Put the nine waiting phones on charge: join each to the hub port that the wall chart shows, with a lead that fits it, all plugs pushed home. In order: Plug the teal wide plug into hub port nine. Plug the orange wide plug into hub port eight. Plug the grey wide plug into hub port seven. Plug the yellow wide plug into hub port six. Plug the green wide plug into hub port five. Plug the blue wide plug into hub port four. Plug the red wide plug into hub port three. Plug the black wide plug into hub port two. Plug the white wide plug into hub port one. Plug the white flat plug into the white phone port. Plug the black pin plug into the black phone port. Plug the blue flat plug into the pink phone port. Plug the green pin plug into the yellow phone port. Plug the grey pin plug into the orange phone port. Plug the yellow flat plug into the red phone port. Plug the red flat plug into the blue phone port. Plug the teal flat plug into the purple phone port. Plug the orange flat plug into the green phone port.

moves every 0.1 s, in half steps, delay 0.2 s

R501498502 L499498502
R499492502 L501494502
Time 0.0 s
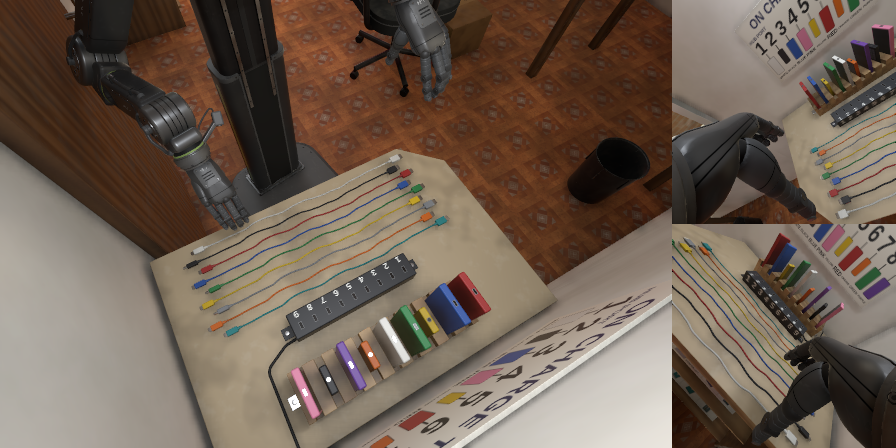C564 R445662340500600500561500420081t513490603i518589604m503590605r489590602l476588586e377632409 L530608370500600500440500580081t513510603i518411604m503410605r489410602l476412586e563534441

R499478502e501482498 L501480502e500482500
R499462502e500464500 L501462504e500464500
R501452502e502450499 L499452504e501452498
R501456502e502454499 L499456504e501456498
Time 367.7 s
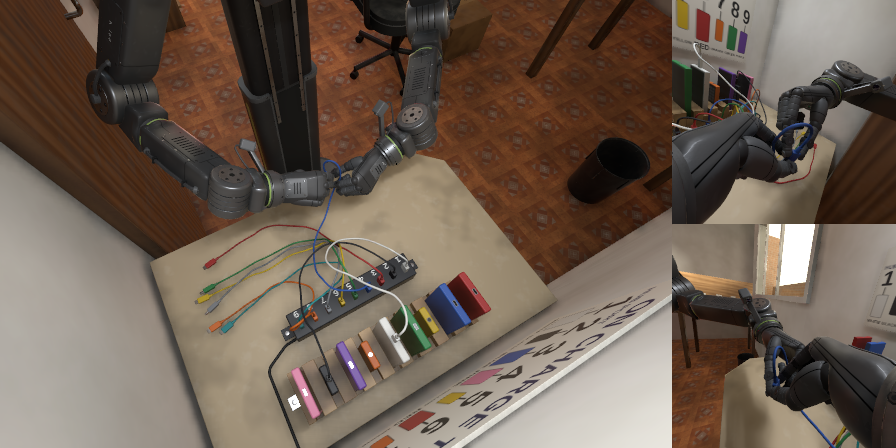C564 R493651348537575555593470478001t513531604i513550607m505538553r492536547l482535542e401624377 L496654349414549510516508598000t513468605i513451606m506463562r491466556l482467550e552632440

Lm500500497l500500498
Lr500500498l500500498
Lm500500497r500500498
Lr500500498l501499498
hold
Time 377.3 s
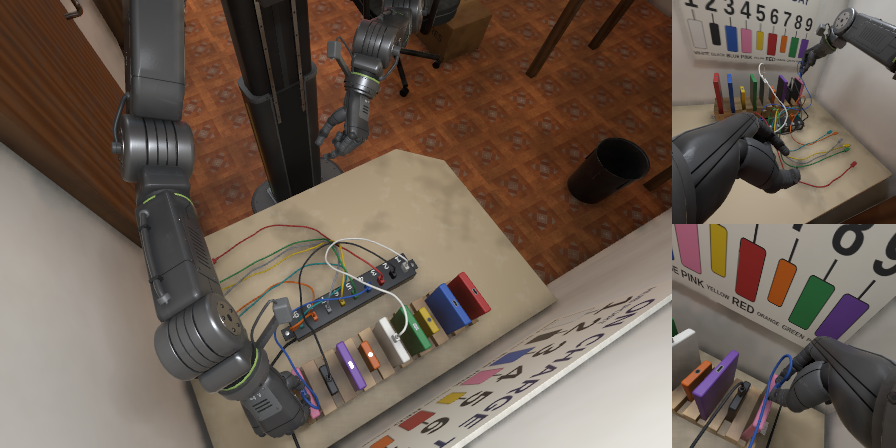C564 R485639250524596514542503409002t512528605i513547606m506538553r491535547l482535543e433605332 L493637356429566476460490591011t513477604i513444605m505464562r492466555l482467550e540636454

hold
R501502504
R501502504
R501504504
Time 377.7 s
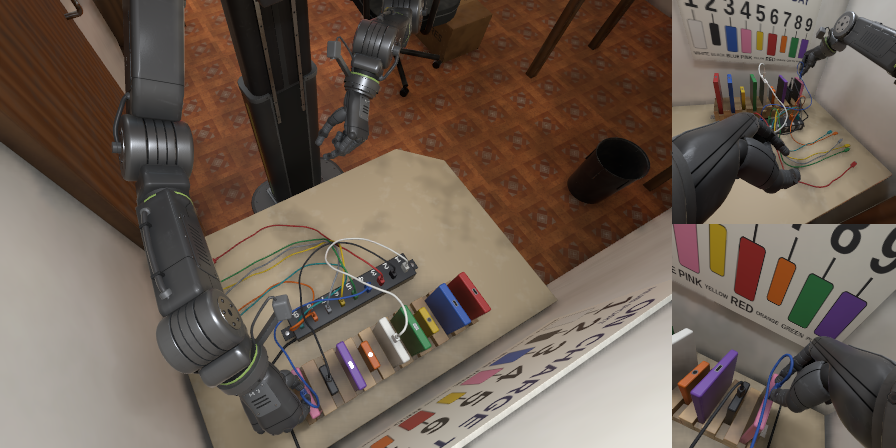C564 R485640250526596511540499409001t511528604i514547606m506538553r492536547l482535543e431607334 L493637356429566476460490591011t513477604i513444605m505464562r492466555l482467550e540636453

hold
hold
R501502502 L501500502
hold
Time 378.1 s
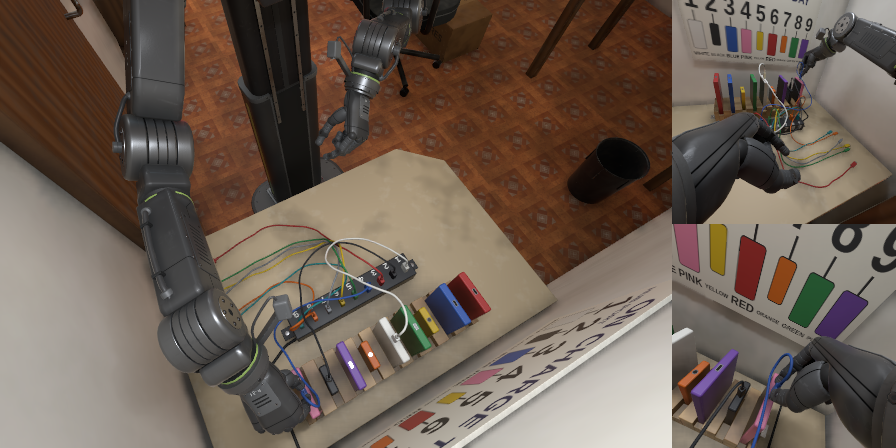C564 R485640251526596510540499409001t511528604i514547606m506538553r492536547l482535543e431607334 L493637356429566476460490591011t513477604i513444605m505464562r492466555l482467550e540636453

hold
hold
R501502504500502500500t505526489i505473486
R501504504500504500500t505527488i505472485
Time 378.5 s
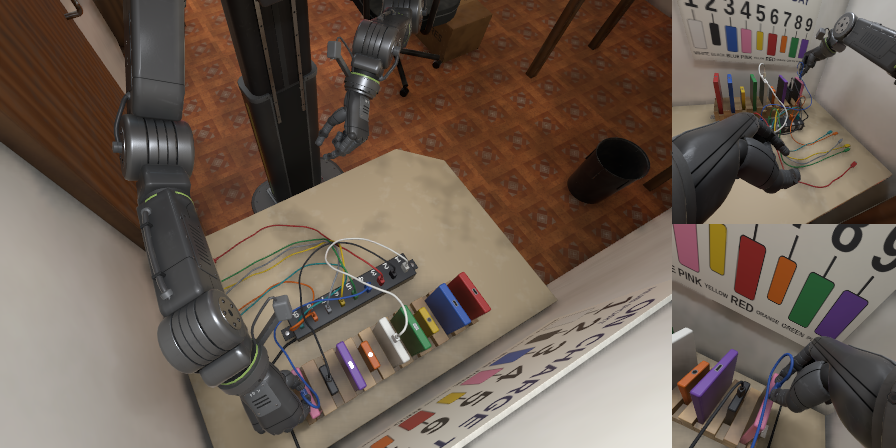C564 R485640250526596510540499409001t511528604i514547606m506538553r492536547l482535543e432607334 L493637356429566476460490591011t513477604i513444605m505464562r492466555l482467550e540636453

R502506506500506500500
R500506506500508500500t506528488
R500508506
hold
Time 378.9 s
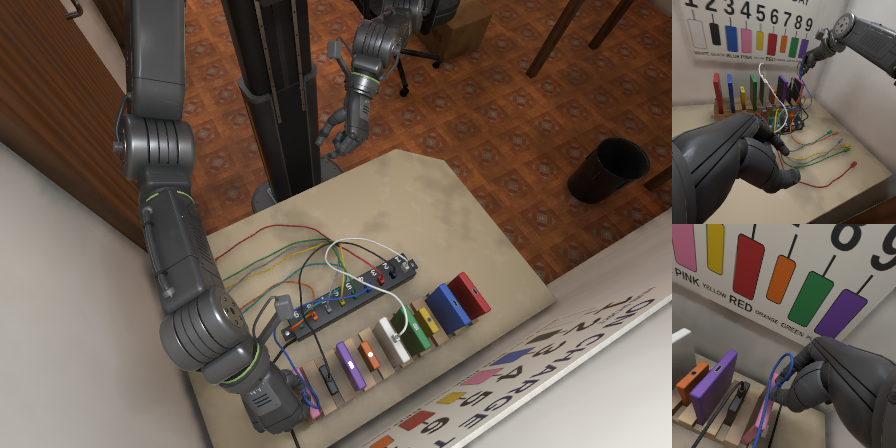C564 R485640251527596510538499408001t512529604i514547606m506538553r492536547l482535543e432608334 L493637356429566476460490591011t513477604i513444605m505464562r492466555l482467550e540636453

hold
hold
R499510502t504533483i507467480
Rt505534482i508465478
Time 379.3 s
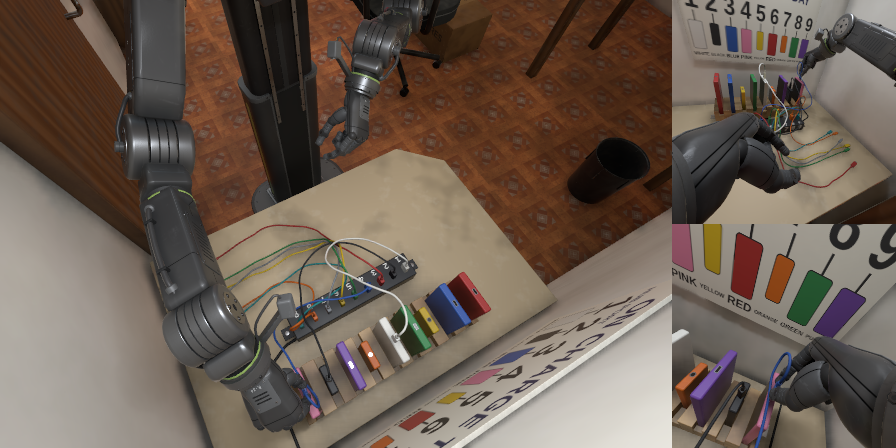C564 R485640251527596509536498407001t513529605i514547606m506538553r492536547l482535543e431608335 L493637356429566476460490591011t513477604i513444605m505464562r492466555l482467550e540636453

R499512502500498500500t505534481
R499512502
R499514502
R499514502501498502500
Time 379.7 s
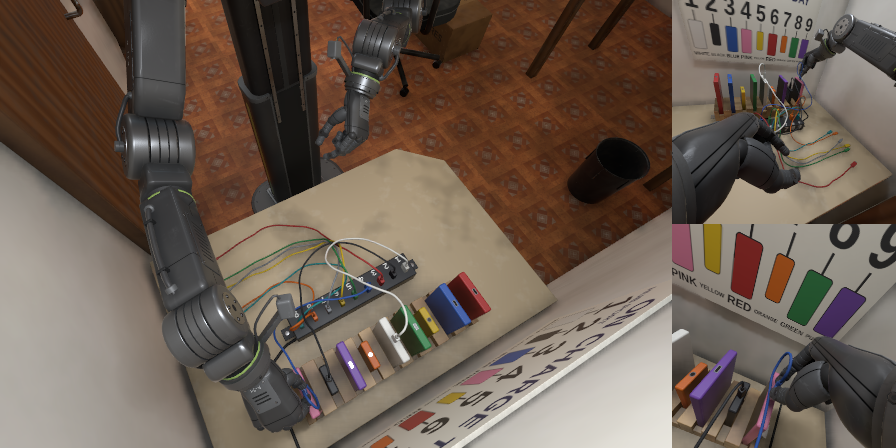C564 R485641251528596509537498407000t513529604i513547606m506538553r492536547l482535543e431608335 L493637356429566476460490591011t513477604i513444605m505464562r492466555l482467550e540636453

R499514502
R499516502
hold
hold
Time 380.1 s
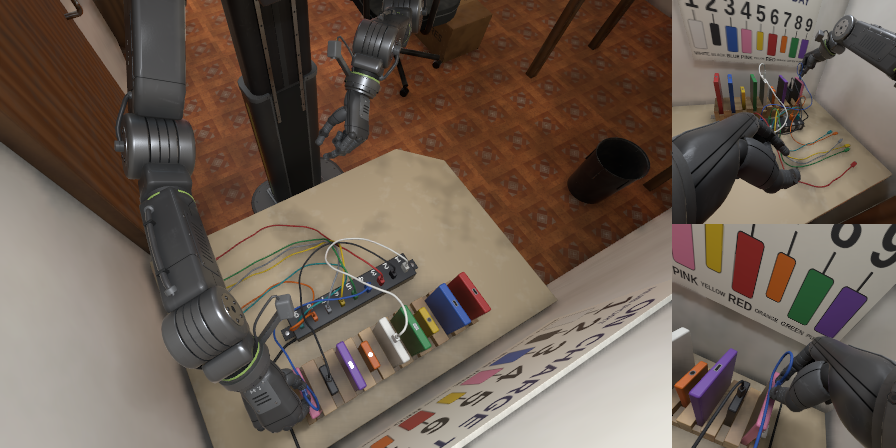C564 R485641251527596509538498407000t514530604i513547606m506538553r492536547l482535543e432608335 L493637356429566476460490591011t513477604i513444605m505464562r492466555l482467550e540636453

Rt504533482i508465477
hold
hold
R497516505502498501500
R497516505502494501500
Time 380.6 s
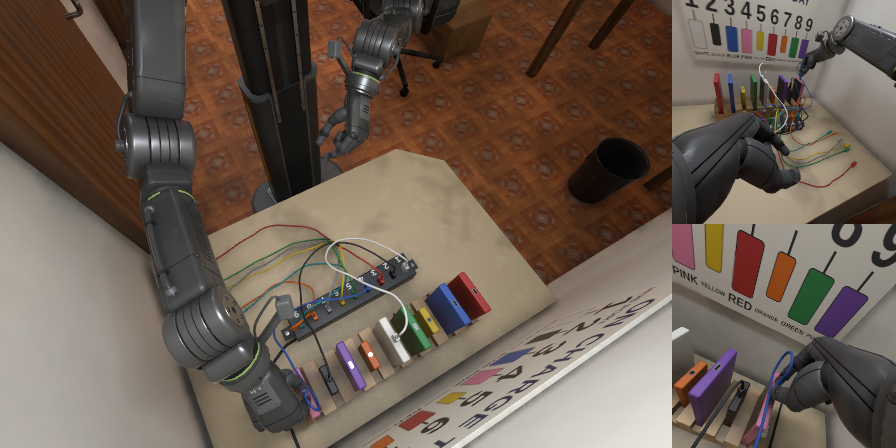C564 R485641250527596509538498407000t513530604i513547606m506538553r492536547l482535543e432608335 L493637356429566476460490591011t513477604i513444605m505464562r492466555l482467550e540636453

R497518505
R497518505501494502500
hold
hold
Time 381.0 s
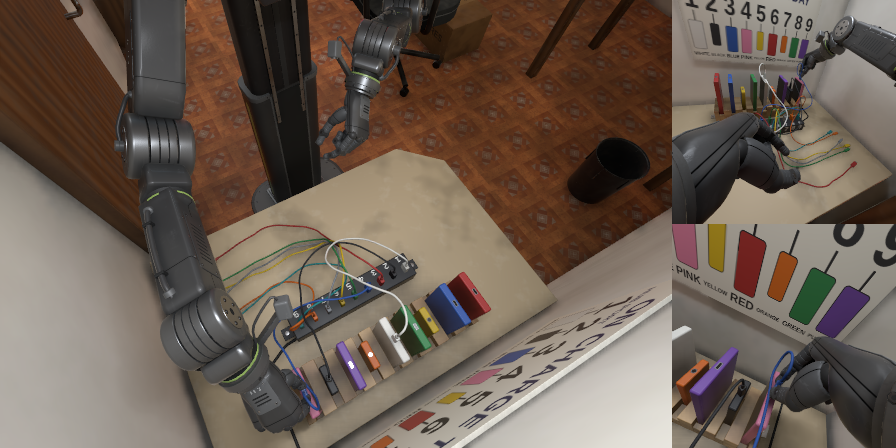C564 R485642251527596510540498408000t513530604i514547606m506538553r492536547l482535543e432608334 L494637356429566476460490591011t513477604i513444605m505464562r492466555l482467550e540636453

hold
hold
R499504502t502528487i506469483
R501498502t501520493i504478490
R501498502t500507498i501492497
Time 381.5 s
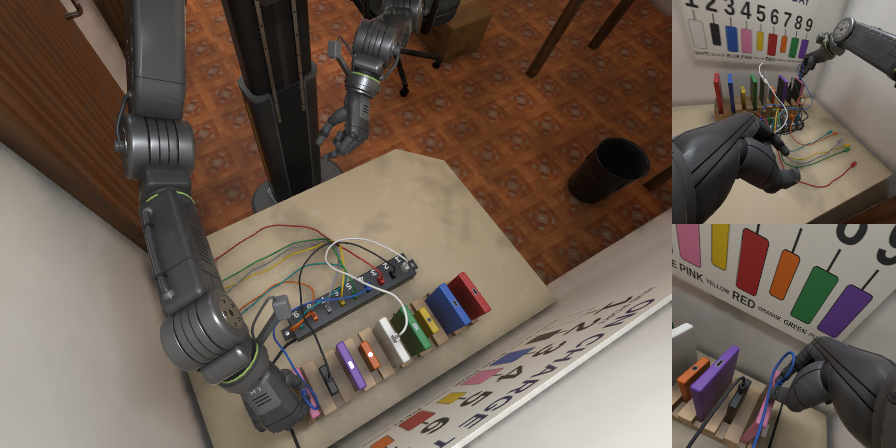C564 R485642251527596510541498409000t513530604i514547606m506538553r492536547l482535543e431608334 L493637356429566476460490591011t513477604i513444605m505464562r492466555l482467550e540636453

Rt501500500i500501500
Rt501500499
Rt501499499i500502500
Rt500499499i500502499
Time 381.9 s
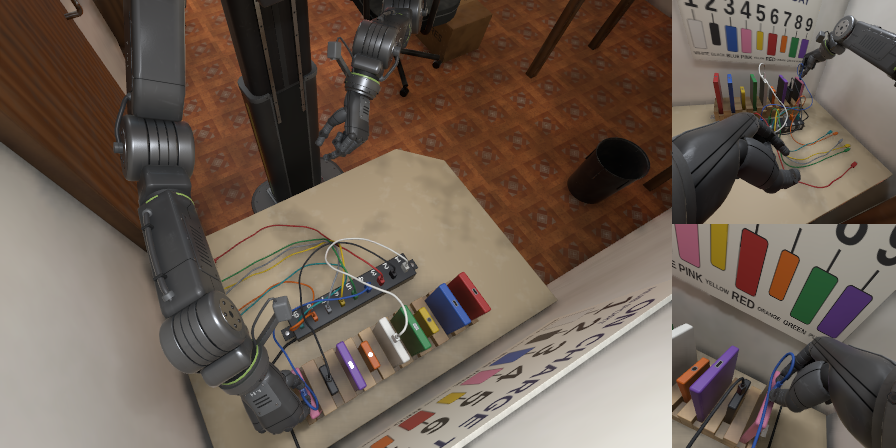C564 R485642250526596510541499409003t513527605i513549606m506538553r492536547l482535543e432608334 L493637355429566476460490591011t513477604i513444605m505464562r492466555l482467550e540636453

Rt500495500i499506499m500500501r500499501l500499501
Rt500493500i499508499m500501503r500500503l501498502
Rt499496501i499505500m500499505r500498505l500499504
Rt499500500m500497505r500499503l500499503
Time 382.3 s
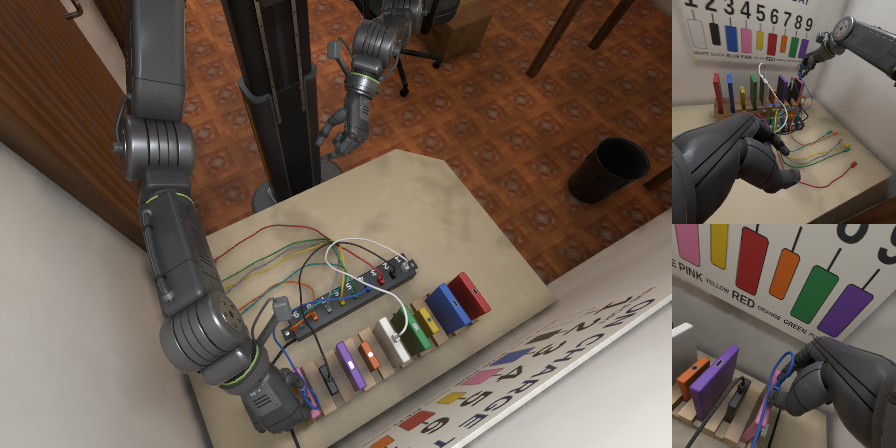C564 R485642251526596510541499409009t513524604i513553605m506538554r492536548l482534543e431608334 L493637356429566476460490591011t513477604i513444605m505464562r492466555l482467550e540636453

R499496504i500499500m500499505r500498503
R496490501m500500504r500499503l500500503
R493484498t500501500
R486472494
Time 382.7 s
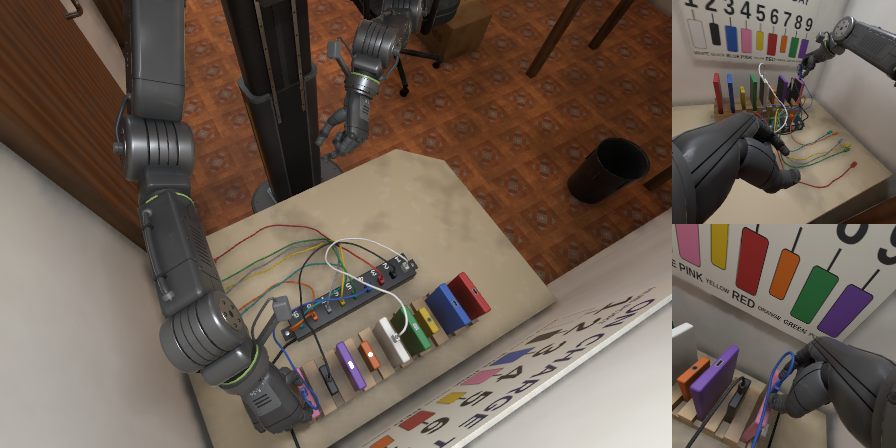C564 R485642251526596510541499409011t512522604i513556605m506536560r492534552l482533547e431608334 L493637356429566476460490591011t513477604i513444605m505464562r492466555l482467550e540636453

R478464494498500499500t500502500i500498500m500500501r500500502l501500502
R469464500485502498500t500503499i500496499r500500501
R461474511470504498500t501507498i501492498m500500499r500501499l500500499
R449494527459508501500t500501500i500499500m499500500r500501500l500499500
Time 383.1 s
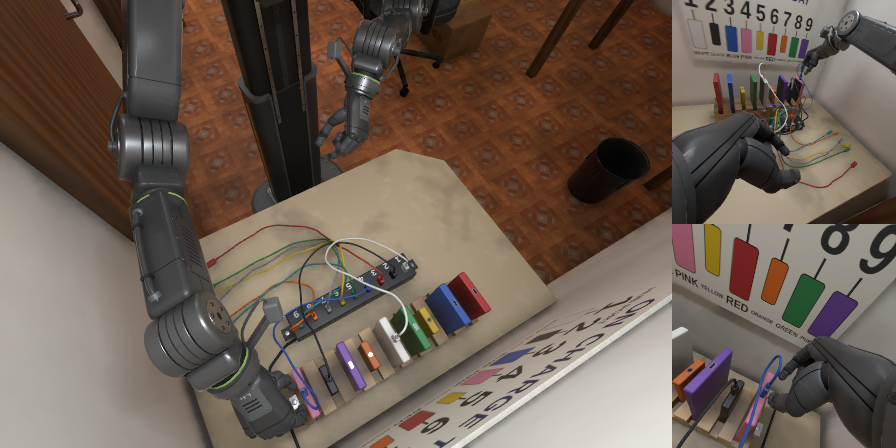C564 R482638249526596510541498409009t513524604i513555605m506536562r492533555l482533550e430606333 L493637356429566476460490591011t513477604i513444605m505464562r492466555l482467550e540636453

R437512541455508502500t500503500i500497500r500500499l500500499
R426528554454508505500t500506498i501494498m500500498r500500498l500500498
R417538561452508507500t500498501i500502501m500500501r500500501l500500501
R413546568453508511500i499505501
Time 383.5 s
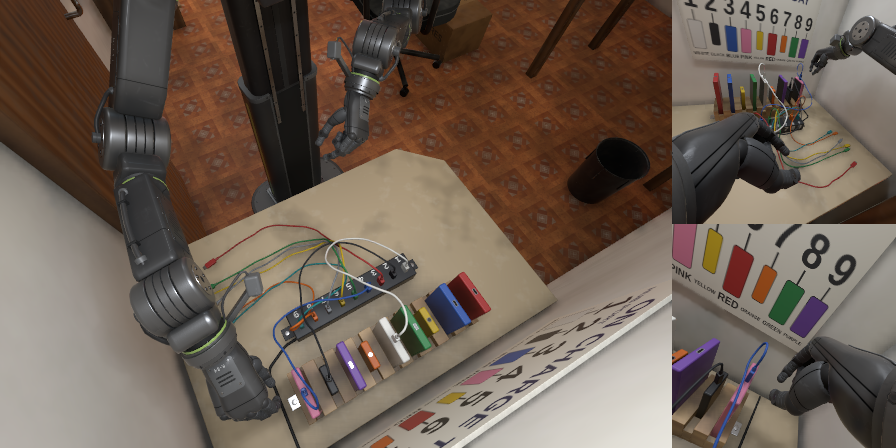C564 R473637252526596487537478410003t513528604i513550605m505536562r492534554l482533549e419612342 L493637356429566476460490591011t513477604i513444605m505464562r492466555l482467550e540636453

R412552572457508516500
R414556580463508523500
R418556585467510532500
R427554587476510540500
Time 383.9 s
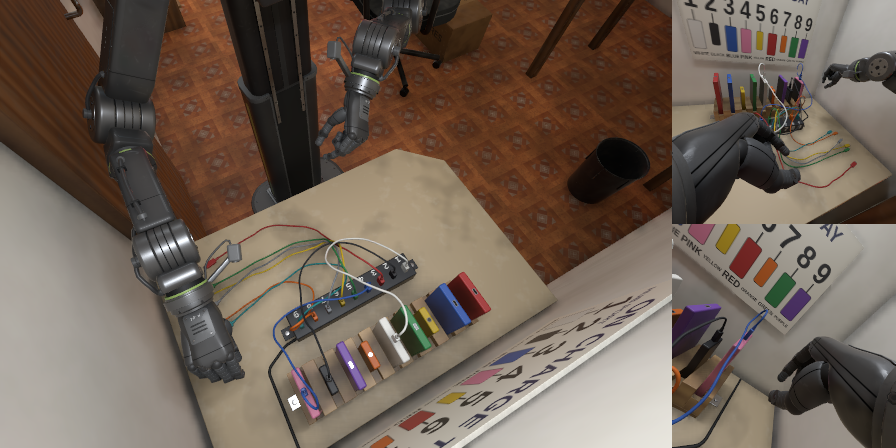C564 R458644262518590461536457417006t513526604i513553605m505536563r492534556l482532550e406620361 L493637356429566476460490591011t513477604i513444605m505464562r492466555l482467550e540636453

R437552586483508544500
R450546580490508546500
R459542576497508549500
R468538571501508549500
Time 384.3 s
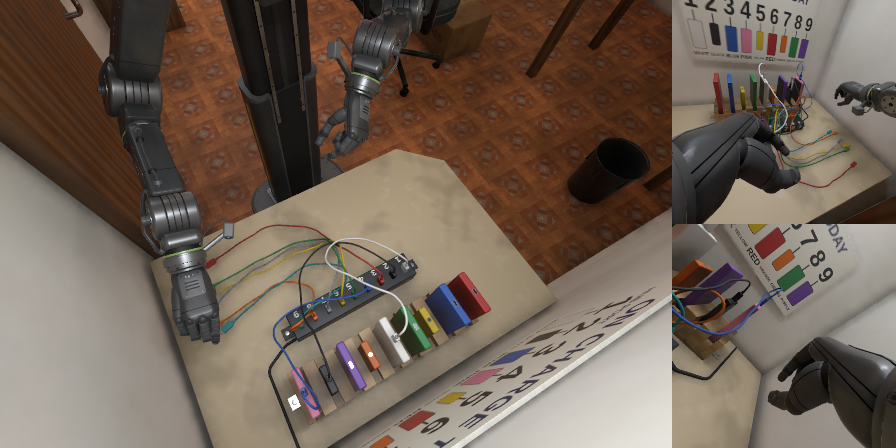C564 R446653276496586449542455421007t513525605i513553605m505536563r492534556l482533550e403626381 L493637356429566476460490591011t513477604i513444605m505464562r492466555l482467550e540636453

R474538570505508548500
R477540567507508548500
R478544564507508548500
R480550562507508548500
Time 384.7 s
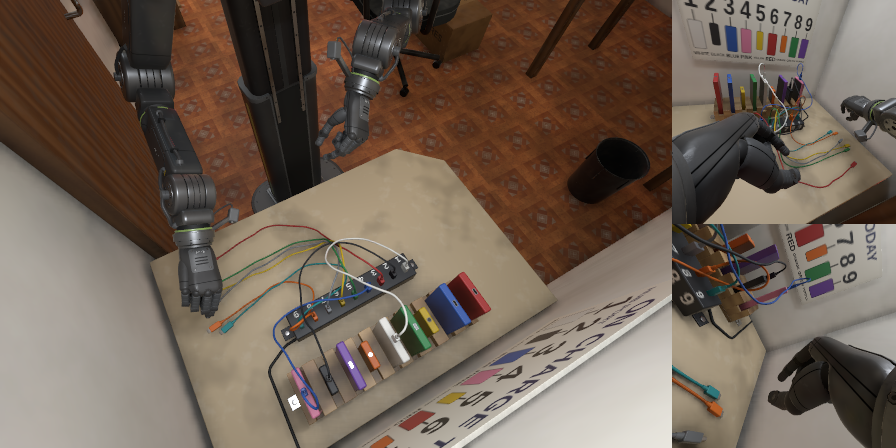C564 R439660288471581450549468419007t513525605i513553605m505536563r492534556l482533550e406629394 L493637356429566476460490591011t513477604i513444605m505464562r492466555l482467550e540636453

R483558559505506548500e531510543
R483566552507506546500e523506529
R486574546506504544500e510502514
R489572534506502536500e503502497
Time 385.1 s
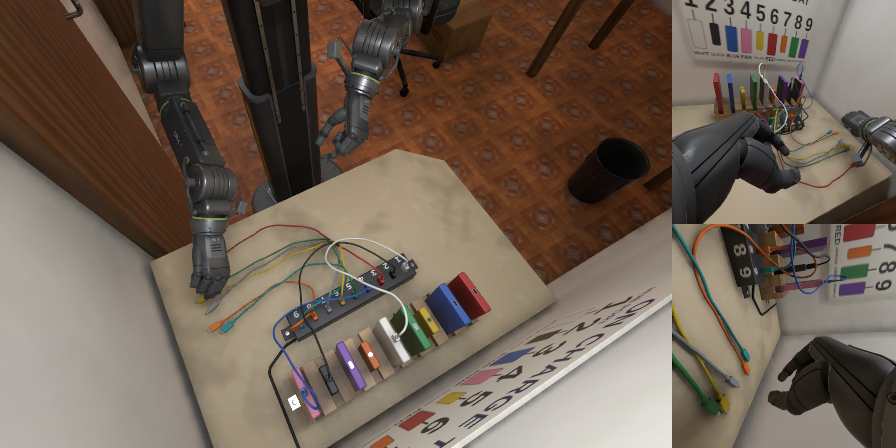C564 R435668298447572455552485416007t513525605i513553605m505536563r492534556l482533550e411630402 L493637356429566476460490591011t513477604i513444605m505464562r492466555l482467550e540636453

R494562522503500526500e504502493
R497538513502500516500
hold
hold
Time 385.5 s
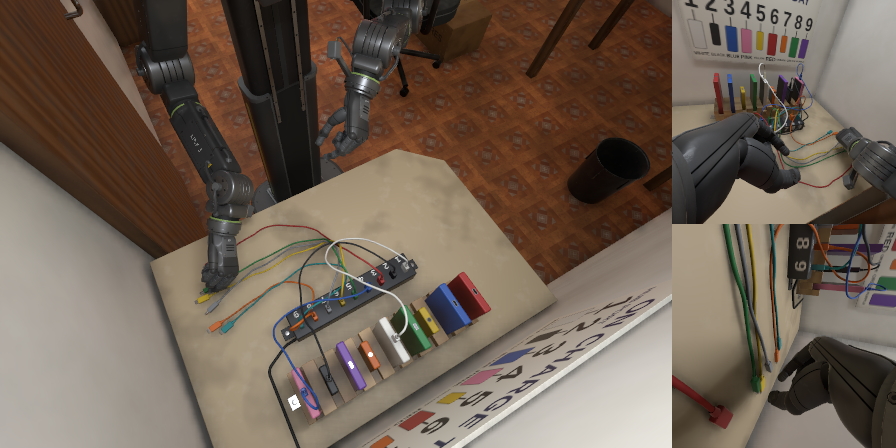C564 R433680303433561457553498415007t513525605i513553605m505536563r492534556l482533550e413631403 L493637356429566476460490591011t513477604i513444605m505464562r492466555l482467550e540636453

R501500502
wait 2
R501512502
R501524502499498498500
R501530502
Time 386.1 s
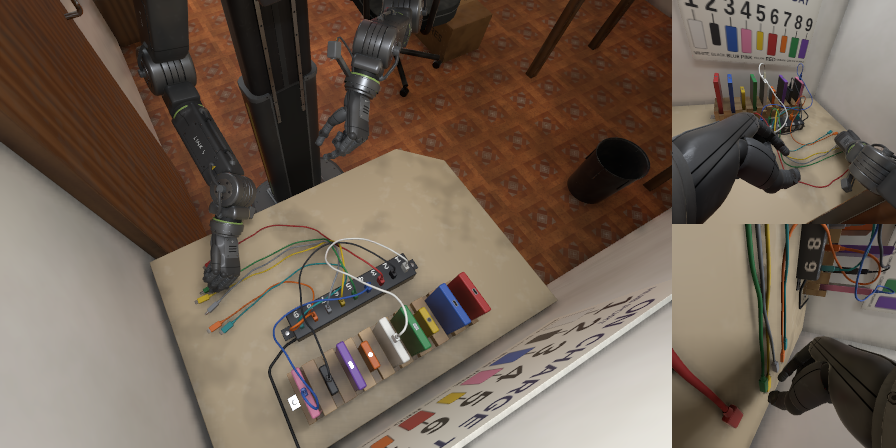C564 R433681304432560458553500415007t513525605i513553605m505536563r492534556l482533550e413631403 L493637356429566476460490591011t513477604i513444605m505464562r492466555l482467550e540635453

R501524502
R501514502500498500500
hold
hold
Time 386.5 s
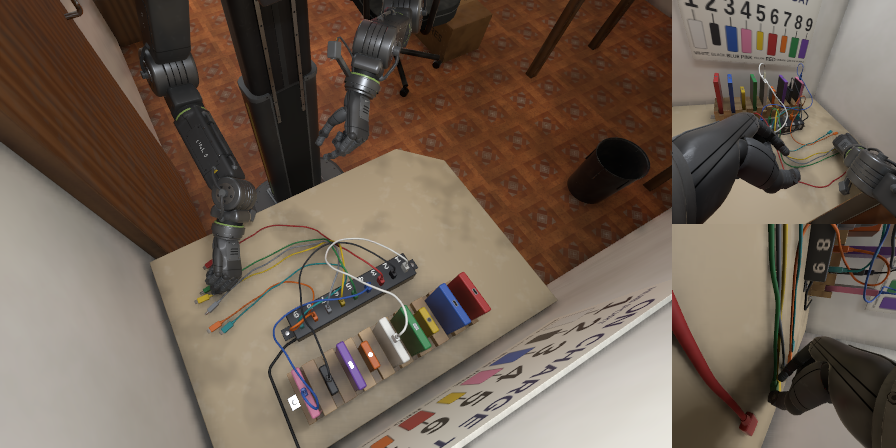C564 R433685304433560457554499416007t513525605i513553605m505536563r492534556l482533550e415632402 L493637356429566476460490591011t513477604i513444605m505464562r492466555l482467550e540635453

Rt500504500i500498500
Rt500506500i501496500
hold
R499506502t500505500i501495500
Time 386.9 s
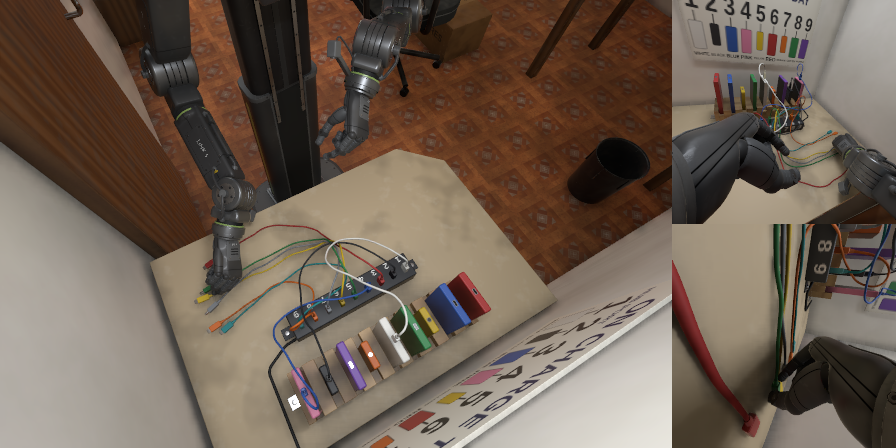C564 R433685304433560456554499416006t513526605i513553605m505536563r492534556l482533550e415632402 L493637356429566476460490591011t513477604i513444605m505464562r492466555l482467550e540635453

Rt500505500i501494500
Rt500505500i501494500
Rt500505498i501494498
Rt501509497i502489497m500500498r500500498l501500498
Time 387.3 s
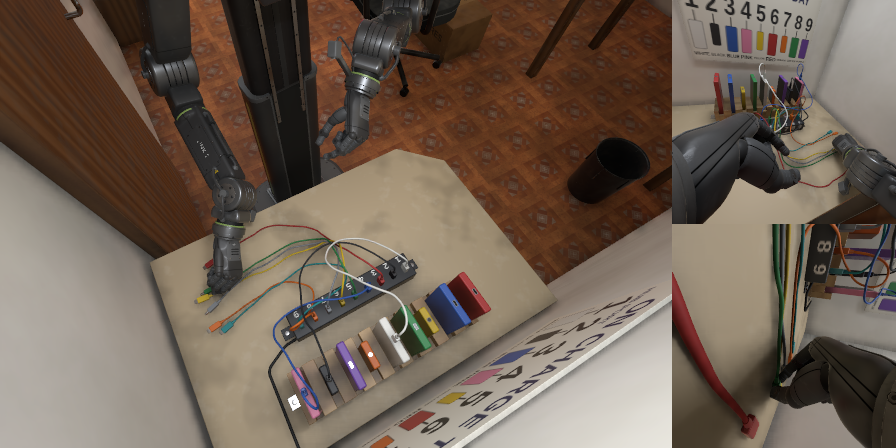C564 R433685303433560456554499416000t513531605i513551606m505536563r492534556l482533550e415632402 L493637356429566476460490591011t513477604i513444605m505464562r492466555l482467550e540635453

Rt501509497i502488497m500500497
R499510502r500500497l501500498
R497514503m500500497l500500498
R497518503m500500497r500500498l500500498
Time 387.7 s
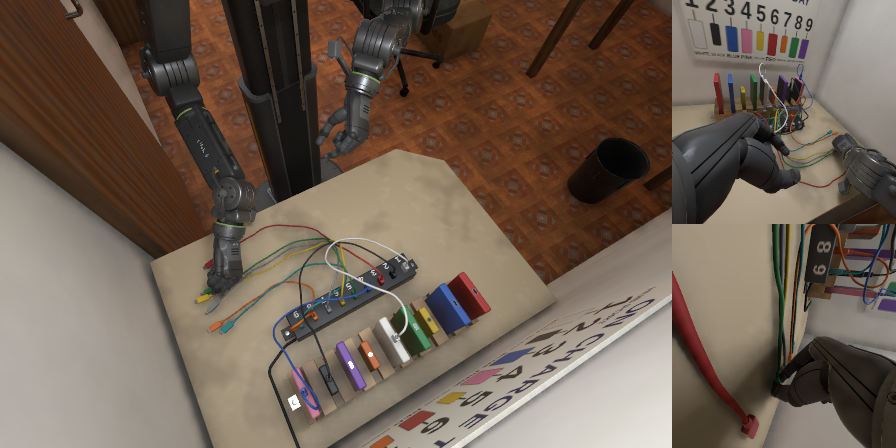C564 R433685303433560456554499416000t513533605i513551607m505537561r492534554l482533549e415632402 L494637356429566476460490591011t513477604i513444605m505464562r492466555l482467550e540635453

R497520503
R496520501m500500498r500500498l500501498
R496520501
hold
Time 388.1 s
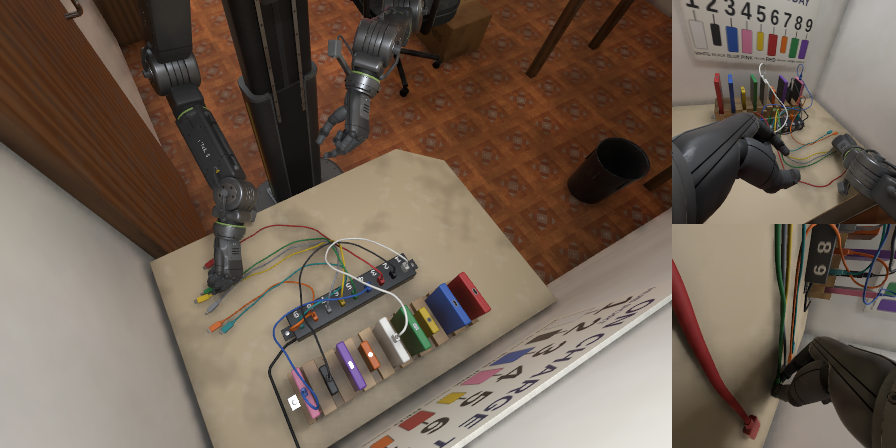C564 R433685304433559455554498416000t512533605i513551607m505537558r492534552l482533547e415632402 L494637356429566476460490591011t513477604i513444605m505464562r492466555l482467550e540635453

hold
Rt502513496i503485495m500500499r500501499l500501499
Rt502516494i504482493m500500498r500501498
R496514501i504481493l500501499
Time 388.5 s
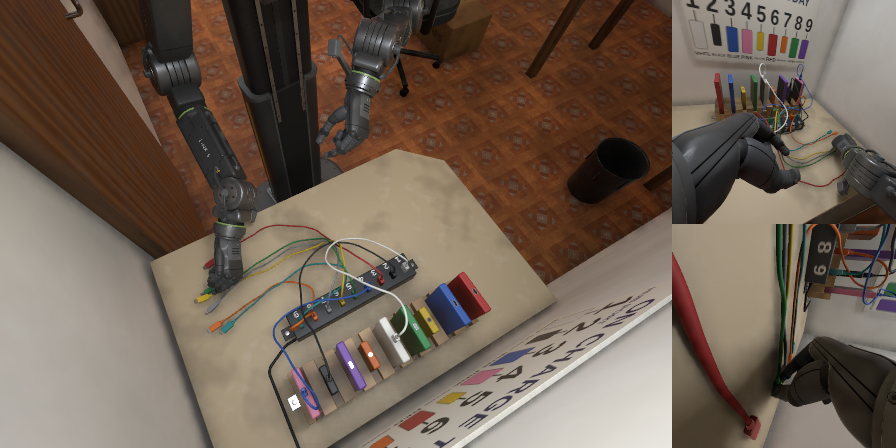C564 R433685304433559455554498416000t512533605i513551607m505537557r492534550l482534545e416632402 L494637357429566476460490591011t513477604i513444605m505464562r492466555l482467550e540635453

R496508501m500500498r500501498l500501499
R497504503i502481493m500501498l500501499
R499498504
R499486504
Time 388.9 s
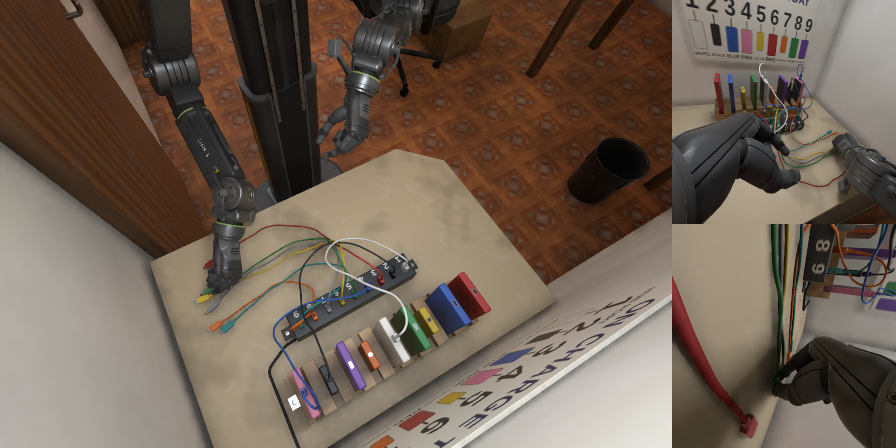C564 R433685303433559455554498416000t512535604i516551607m505537554r492535548l482535544e415632402 L493637356429566476460490591011t513477604i513444605m505464562r492466555l482467550e540635453

R499472502
R499472502
hold
hold
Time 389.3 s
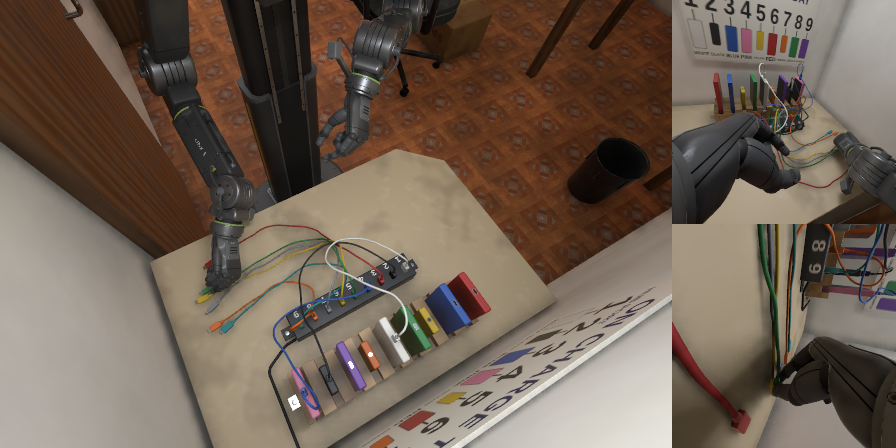C564 R433682303433560456554499416000t512534604i514551607m505538553r492536548l482536543e414631403 L493637355429566476460490591011t513477604i513444605m505464562r492466555l482467550e540636453

hold
hold
hold
hold
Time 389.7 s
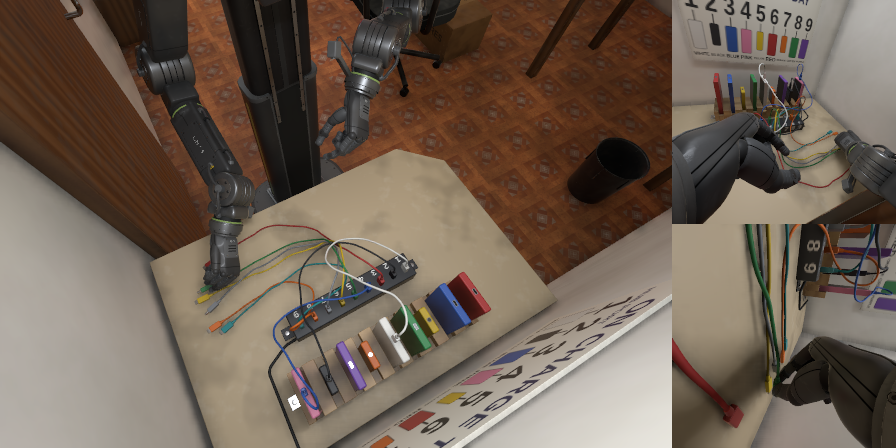C564 R433681304433560457554500416000t512534604i514551607m505538553r492536548l482536543e413631403 L493637356429566476460490591011t513477604i513444605m505464562r492466555l482467550e540636453

R500500500
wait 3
R501474502496500495500
R502448499494498487500
R502420493489496476500
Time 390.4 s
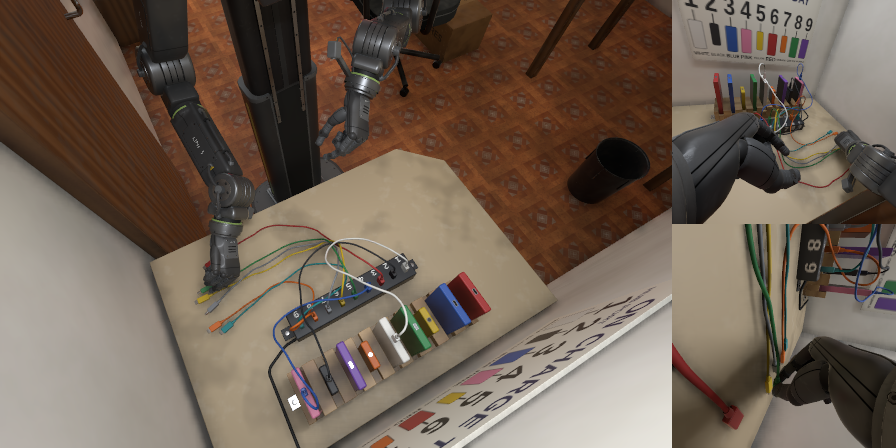C564 R433681303433560457554500416000t512534604i514551607m505538553r492536548l482536543e413631403 L493637356429566476460490591011t513477604i513444605m505464562r492466555l482467550e540635453

R506406484485492467500
R510402476483490461500
R514406469482488459500e451478487
R517414464482488457500e457480481
